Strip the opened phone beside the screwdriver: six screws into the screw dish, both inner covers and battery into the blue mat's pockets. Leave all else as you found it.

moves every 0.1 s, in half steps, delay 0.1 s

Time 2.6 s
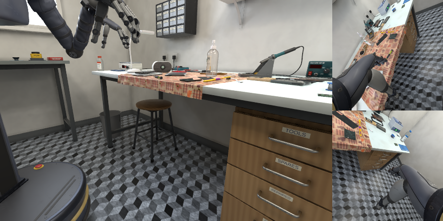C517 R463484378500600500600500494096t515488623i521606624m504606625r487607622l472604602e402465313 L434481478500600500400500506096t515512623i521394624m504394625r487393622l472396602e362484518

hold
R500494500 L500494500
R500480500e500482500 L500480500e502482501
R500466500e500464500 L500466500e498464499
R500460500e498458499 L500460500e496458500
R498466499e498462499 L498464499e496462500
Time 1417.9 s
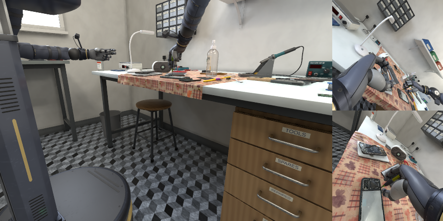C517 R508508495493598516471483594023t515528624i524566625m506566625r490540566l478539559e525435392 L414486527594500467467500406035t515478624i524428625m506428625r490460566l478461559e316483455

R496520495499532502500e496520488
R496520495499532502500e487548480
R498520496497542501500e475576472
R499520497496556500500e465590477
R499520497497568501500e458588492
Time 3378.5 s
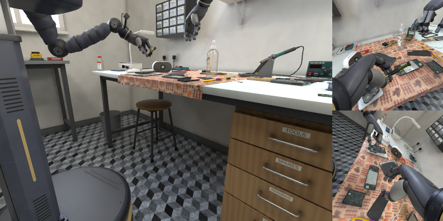C517 R529473467499600500455500589032t515523624i524570626m506570625r490540566l479539559e530407371 L474491496541587473425516436007t515464624i524441625m507442625r490457556l478459551e361483484

L519500479520514525500
L519502479520514525500
L517502480521514526500
L516504482520514525500
L516508482519514522500
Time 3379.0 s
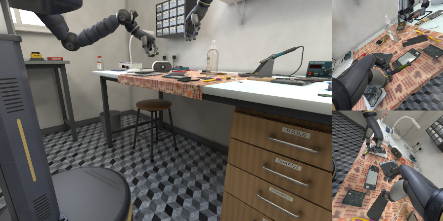C517 R529473467499600500455500589032t515523624i524570626m506570625r490540566l479539559e530407371 L479492491515598489414508450007t515464624i524441625m507442625r490457556l478459551e375475491

L516516482517512518500
L514528483511506512500
L513540484504502505500
L513548487
L511550490
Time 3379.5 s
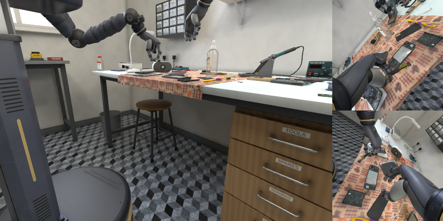C517 R529473467499600500455500589032t515523624i524570626m506570625r490540566l479539559e530407371 L482498487500600501410500457007t515464624i524441625m507442625r490457556l478459551e383472490

L509552494
L507552493
L506534494
L502512497
hold
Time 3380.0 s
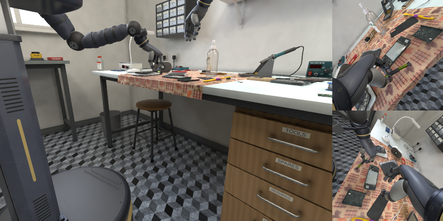C517 R529473467499600500455500589032t515523624i524570626m506570625r490540566l479539559e530407371 L485511485500600500410500457007t515464624i524441625m507442625r490457556l478459551e383475485

hold
L501512503
L502522504t501490497
L503524502e502500501
L503520502
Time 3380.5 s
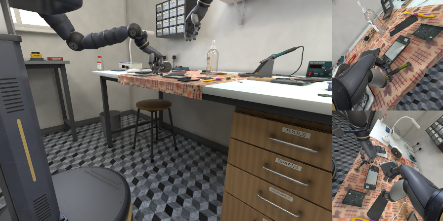C517 R529473467499600500455500589032t515523624i524570626m506570625r490540566l479539559e530407371 L485514485500600500410501457007t515464624i524441625m507443625r490457556l478459551e383476485

L501516503
L500512500
L500510500
L500510500
hold
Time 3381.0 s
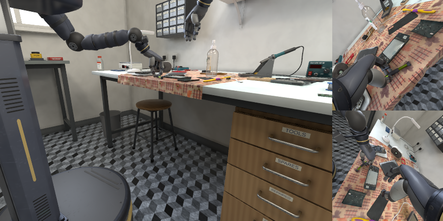C517 R529473467499600500455500589032t515523624i524570626m506570625r490540566l479539559e530407371 L486518485501600500410501457007t515464624i524441625m507443625r490457556l478459551e383476484

hold
R500500500
R500500500500498500500
hold
hold
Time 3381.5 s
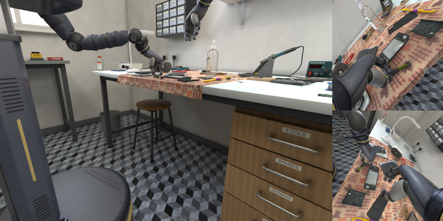C517 R529473467499600500455500589032t515523624i524570626m506570625r490540566l479539559e530407371 L486519485501600500409501457007t515464624i524441625m507443625r490457556l478459551e383476484

Lt502492498i499505499m499504499
Lt501497499i500502499m500501499
Lt500501500i500499500m500499500
Lt500502500i500498500m500498500
Lt500504500i500497500m500497500
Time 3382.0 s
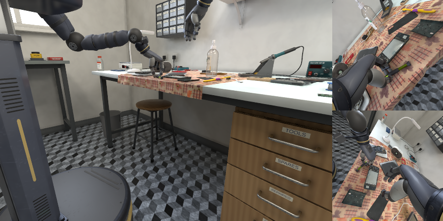C517 R529473467499600500455500589032t515523624i524570626m506570625r490540566l479539559e530407371 L486519485501600500409501457009t515464624i524440625m507441625r490457556l478459551e383476484

Lt500505500i500496500m500496500
Lt500508501i500494500m500495500r500502504l500500503
Lt500508501i500494500r500501504l500501503
Lt500508501i500495500r500502507l501502506
Lt500507501i500501500l500501504
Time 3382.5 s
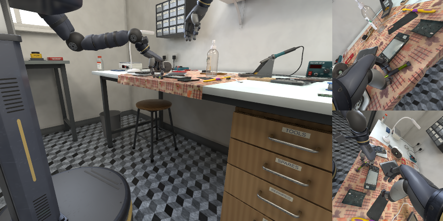C517 R529473467499600500455500589032t515523624i524570626m506570625r490540566l479539559e530407371 L486519485501600500409501458019t515469624i524434625m507436625r490458559l478459553e383476484

Lt500507501r500500504l500500503
Lr500500502l500500502
Lr500500502
hold
Lr500501502l500500501
Lt500503501
L497494501
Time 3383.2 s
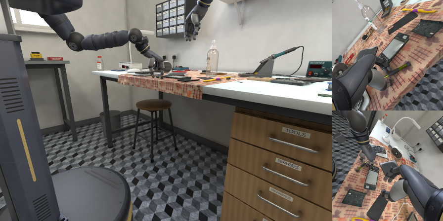C517 R529473467499600500455500589032t515523624i524570626m506570625r490540566l479539559e530407371 L486519485501600500409501457024t515473624i524435625m506435625r490460566l478460559e383476484

L497482501t500502501
L500472500t500499500l501501501
L500470500t500497499
L500460500t500497499
L502450501
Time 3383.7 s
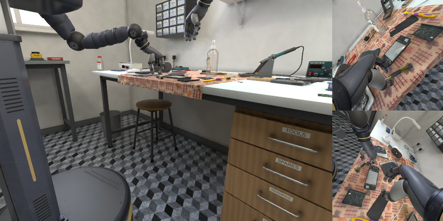C517 R529473467499600500455500589032t515523624i524570626m506570625r490540566l479539559e530407371 L486513485501600500410501457024t515474624i524435625m506435625r490460566l479461560e383475485

L505444503500496500500t500499500
L509444508500490500500e523478512
L514454511499478502500e529468518
L518466516499468502500e536458521
L523472520500464500500e541454522
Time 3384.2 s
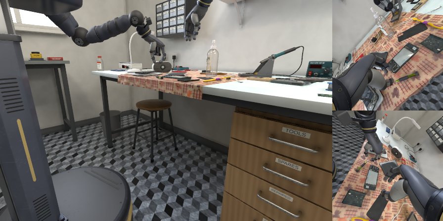C517 R529473467499600500455500589032t515523624i524570626m506570625r490540566l479539559e530407371 L488499487500600500415500447023t515472624i524435625m506435625r490460566l479461560e389470489

L523474520500466500500e540454519
L514484511500480500500e524470511
L502494504
hold
L497500501500500500500
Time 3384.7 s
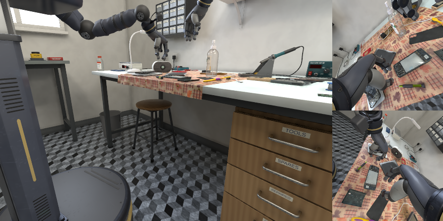C517 R529473467499600500455500589032t515523624i524570626m506570625r490540566l479539559e530407371 L492494491500600500427500431023t515472624i524435625m506435625r490460566l479461560e396461493

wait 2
Rt500499500i500502500
Rt500492502i499510502m500491494 L500500500
Rt500479501i496523501m499478478
Rt500470499i494529498m500474459
Rt500473497i493524496m500483461
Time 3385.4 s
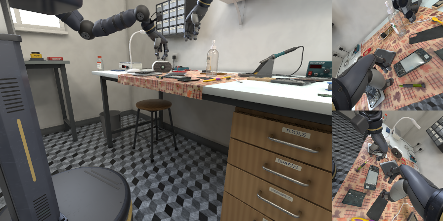C517 R529473467499600500455500589040t515515626i523581628m506559617r490540566l479539559e530407371 L492494491500600500428500431023t515472624i524435625m506435625r490460566l479461560e396461493

hold
Rm501499491
Rm501500495
Rm500501496
hold
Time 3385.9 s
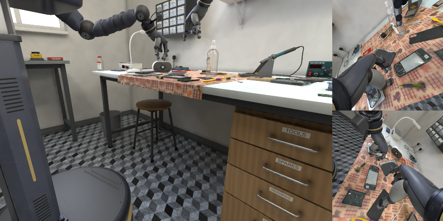C517 R529473467499600500455500589070t515488623i516605624m506542577r490540566l479539559e530407371 L492494491500600500428500431023t515472624i524435625m506435625r490460566l479461560e396461493

Li500499500
Lt500507501i500491502m499506495
Lt500520503i497476503m499518480
Lt500533500i495467500m499521463
Lt500532497i492470496m498513460
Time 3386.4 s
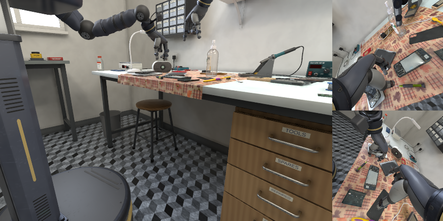C517 R529473467499600500455500589071t515488623i516605624m506543575r490540566l479539559e530407371 L492494491500600500428500431037t515485627i523418628m507448612r490460566l479461560e396461493

Lt500522496m500504472
Lm502500486
hold
Lm501500497
hold
hold
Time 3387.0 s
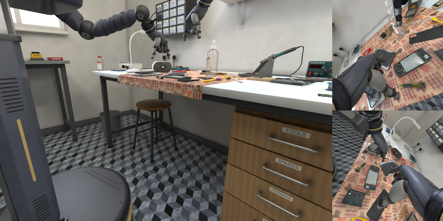C517 R529473467499600500455500589071t515488623i516605624m506543575r490540566l479539559e530407371 L492494491500600500428500431073t515513623i515394624m506456574r490460566l479461560e396461493

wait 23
R499514502498498499500t500512501i499487501 Lt500492502i499507502
R498530503497494498500t500516500i499483498 Lt500488502i499511502
R495536504497492498500t500515498i499485496 Lt500488501i500511501
R494534506497492498500t500511493i500487485 Lt500490498i500511496
R497532505498492496500t500512485i501488485 Lt500491493i500510491
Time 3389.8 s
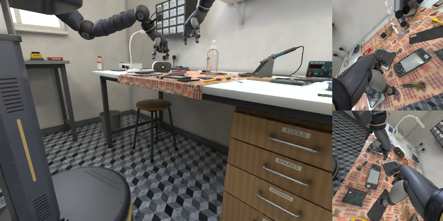C517 R528478468501600498451502587048t515503623i515588622m506543575r490540566l479539559e530409374 L492495491500600500428500431056t515502625i515405626m506456574r490460566l479461560e396461493

R498532503498490496500t501510486i502490489 Lt500489487i501513483
R495534504497490498500t501511489i502490496 Lt501489484i501511486
R495534504497492498500t501511495i501494499 Lt501488488i501510491
R497534505498492499500t501507498i501495499 Lt501487494i501510498
R498534503498492499500t500503500i500497500 Lt501490498i502511500
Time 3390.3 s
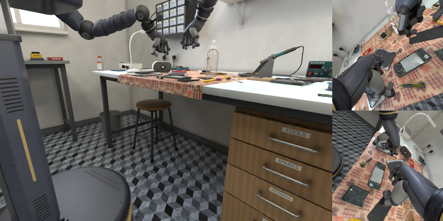C517 R527488469503600495444506583022t516520607i517571608m506543575r490540566l479539559e531411380 L492494491500600500428500431030t516485609i516424608m506456574r490460566l479461560e396461493

R496534502497492498500 Lt501490499i500505500
R495532504497492498500 Lt500495500i500502500
R495532504497492498500t500499500 Lt499503499i500502499m500500499r500499499l500500499
R497532505498492496500t501501499i501497499m500500499r500500499l500500499 Lt500504500i500503500m500501500
R498534503498492496500t501502500i500499500m501500500r499500500l500501500 Lt501499500
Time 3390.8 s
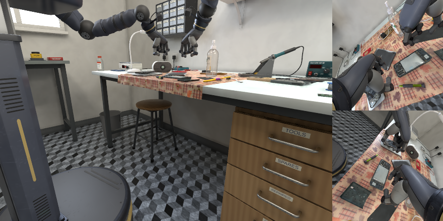C517 R526497470505600493438509578017t516523607i517569608m506543575r490540566l479539559e531415385 L492494491500600500428500431013t517473607i517433608m506456574r490460566l479461560e396461493

R495534504497492498500t500501499i500498499e499508528 Lt501497500i500501500m500500501
R495534504497492498500t500502500i500501500r500500501l500500501 Lt500496500l500500501
R497532505497492498500t500501500i500501500 Lt500499499i501503499m500499500l500499500
R499530502498494499500m499500500 Lt500498500i500501500r500500501
R497526501498496499500 Lt500499499i500502499r500501500
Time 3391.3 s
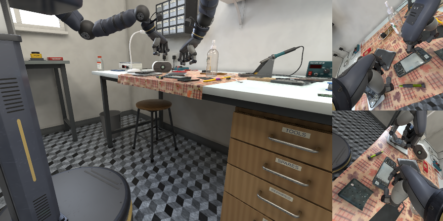C517 R526507471508599490432513572015t517526606i517567607m507543574r490540566l479539560e531418392 L492495491500600500428500431011t517472606i518436608m506457574r490459566l479461559e396461493

R497522501 Lt500499500i499499500l500500501
R499520502 Li500499500
R500518500
R500518500
R500518500
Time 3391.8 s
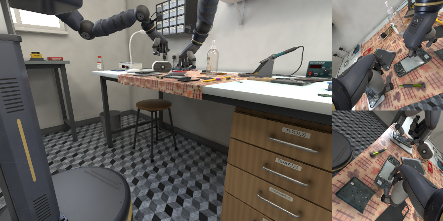C517 R525513471509599489431514571015t517526606i517568607m506543574r490540566l479539560e530422394 L492494491500600500428500431010t517471606i518436607m506456574r490460566l479461560e396461493

R500518500
R498520499
R500518500
R500510500
hold
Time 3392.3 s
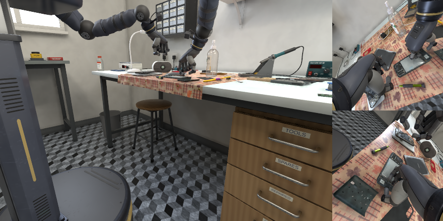C517 R525518471509599489431514571015t517526606i517568607m506543574r490540566l479539560e529425396 L492494491500600500428500431010t517471606i518436607m506456574r490460566l479461560e396461493

hold
hold
hold
R502504501503500502500
R503506499505500503500
R504508498507500504500
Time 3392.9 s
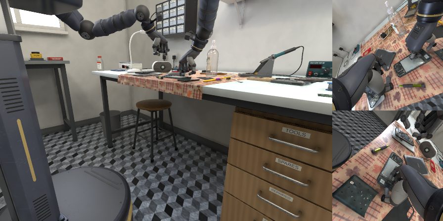C517 R526519471508599491431512571015t517526606i517568607m506543574r490540566l479539560e529426396 L492495491500600500428500431010t517471606i518436607m506456574r490460566l479461560e396461493

R503508499506500506500
R502506501
R499506502
R499504502
R498504499
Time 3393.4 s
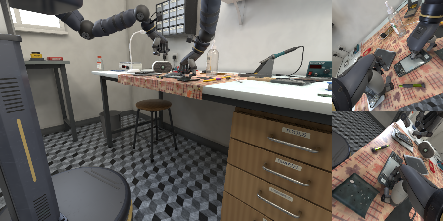C517 R526521471505600494430508571015t517526606i517568607m506543574r490540566l479539560e529429395 L492495491500600500428500431010t517471606i518436607m506456574r490460566l479461560e396461493

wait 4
R500502500
hold
Ri500500501
hold
hold
Rt500505500i500495500
hold
hold
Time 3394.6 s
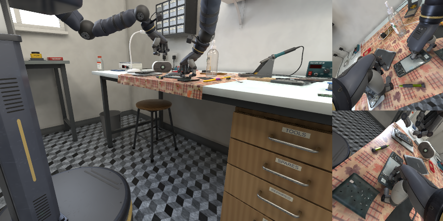C517 R526521471505600494430508571014t517527606i517567608m506543574r490540566l479539560e529429395 L492494491500600500428500431010t517471606i518436607m506456574r490460566l479461560e396461493

Ri500495500
Rt500501500
Rt500498500i500499500
Rt500500499i500498499m500501499r500500499l500500499
Rt501502498i501497498m501500497r500500497l501500497
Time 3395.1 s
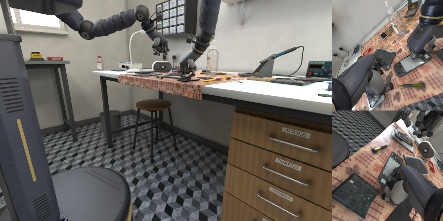C517 R526521471505600494430508571008t517530607i518563608m506543574r490540566l479539560e529429395 L492494491500600500428500431010t517471606i518436607m506456574r490460566l479461560e396461493

hold
Rt501503499i501496498m500500497r500500497l501501497
Rm500500497r500500497l501500497
Rt500502500m500500497r500500497
Rm500500497r500500497l500500498
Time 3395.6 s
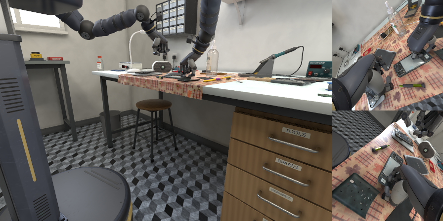C517 R526522471505600494430508571007t518531606i518563608m506543570r490540562l479540556e529429395 L492494491500600500428500431010t517471606i518436607m506456574r490460566l479461560e396461493

R500500500
R500498500t499502499m500500497r500501498l500501498
R500496500
R500492500
R500492500m500501499r499501499l500501499
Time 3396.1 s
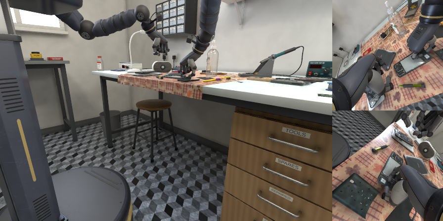C517 R526521471505600494430508571007t518531606i518563607m506543566r490541559l479540553e529429395 L492495491500600500428500431010t517471606i518436607m506456574r490460566l479461560e396461493

R500492500e502490501
R499494502
R499496502
hold
hold
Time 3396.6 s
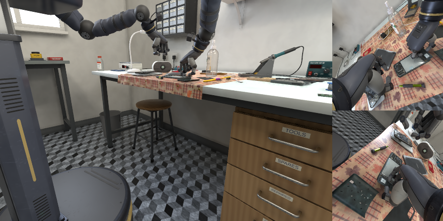C517 R526520471505600494430508571008t518531606i518563608m506544565r490542558l478541552e529427395 L492494491500600500428500431010t517471606i518436607m506456574r490460566l479461560e396461493

hold
R500492500 L508520503e503494502
R500482500 L517540504501500498500e507488504
R500480500 L519546503504500498500e507488504
R498480499 L517546504504500498500e509488504
R499478497 L517546504502500497500e511488502
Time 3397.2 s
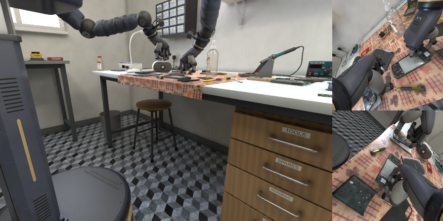C517 R526517471505600494430508571008t518531606i518563608m506544565r490542558l478541552e529425394 L495502491501600501428502431010t517471606i518436607m506456574r490460566l479461560e397459493

R502474497 L515544503502500497500e510490499
R507466493 L511534502e506492499
R511458490 L505524503501500498500e504494500
R513454487 L502520501e503494502
R511454486 L501520498e502496501
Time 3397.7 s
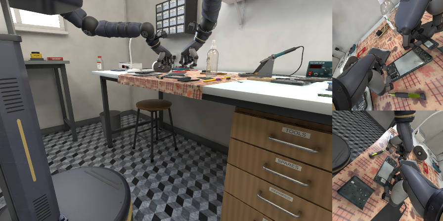C517 R528508470505600494430508571008t518531606i518563608m506544565r490542558l478541552e530421390 L498512492503600503428504431010t517471606i518436607m506456574r490460566l479461560e400456493

R513454487 L500520500e501500498
R513454487 L498518499
R513454487 L498520499
R510458488 L500518500
R507474493 L500510500
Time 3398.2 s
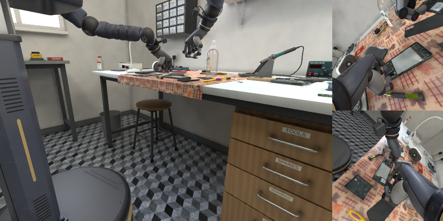C517 R531495466505600494431508572008t518531606i518563608m506544565r490542558l478541552e531416383 L498518492503600503428504431010t517471606i518436607m506456574r490460566l479461560e401457492

hold
hold
hold
hold
L498504499
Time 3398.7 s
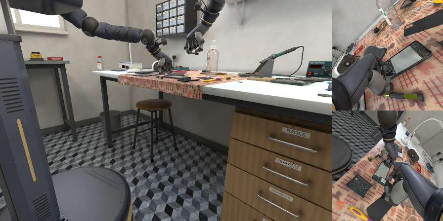C517 R532492465505600494430508571008t518531606i518563608m506544565r490542558l478541552e531415382 L498519492503600503428504431010t517471606i518436607m506456574r490460566l479461560e401457492

L498510499
L498510499
L500506500
L500504500
L500504500
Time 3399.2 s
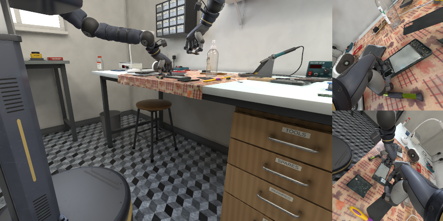C517 R532492465505600494430508571008t518531606i518563608m506544565r490542558l478541552e531415382 L498521492503600503428504431010t517471606i518436607m506456574r490460566l479461560e401458491

hold
L498502499
hold
Lt501501501i500499500
hold
hold
Lt500502501
L500502500t500502502
hold
Lt500502502
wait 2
Lt500496501i500504501
Lt500496500
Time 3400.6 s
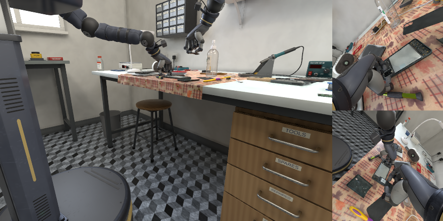C517 R532492465505600494430508571008t518531606i518563608m506544565r490542558l478541552e531415382 L498521492503600503428504431010t517470606i518435607m506456574r490460566l479461560e401458491

Li500505500
Lt500497500
Li500501499
Lt500501500i500501499
Li501504498r500499500l500500499
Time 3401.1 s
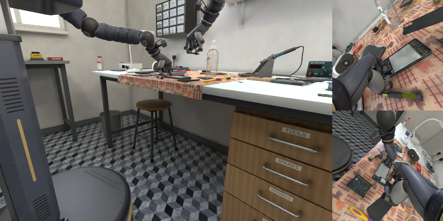C517 R532492465505600494430508571008t518531606i518563608m506544565r490542558l478541552e531415382 L498521492503600503428504431005t517466606i518438608m506456574r490460566l479461560e401458491

Lt501499498i501506497m500500497r500499498l500500497
Lt501496498i501507497r500500497l501500497
Lm500500497r500500497
Li501507497m500500497r500500497l501499498
L500502500m500500497r500500497l501500498
Lm500500497l500500498
